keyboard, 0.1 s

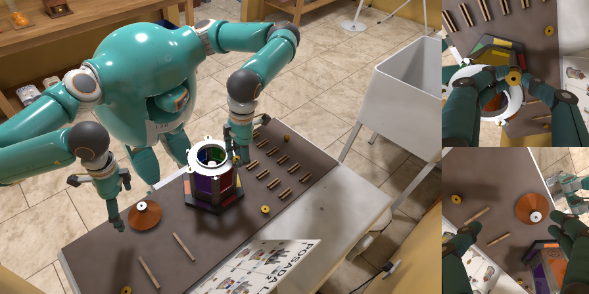R -244 615 365, 0 100 0, -17 0 98, 96, tips 0 -58 146, 12 56 147, -12 56 147. L 46 590 497, -2 100 -2, 36 -1 -93, 14, tips 0 16 145, 12 -15 146, -12 -15 146. Base. Camera 777, 0 74 67, 100 0 0

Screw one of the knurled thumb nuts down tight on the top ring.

L> e12 x14
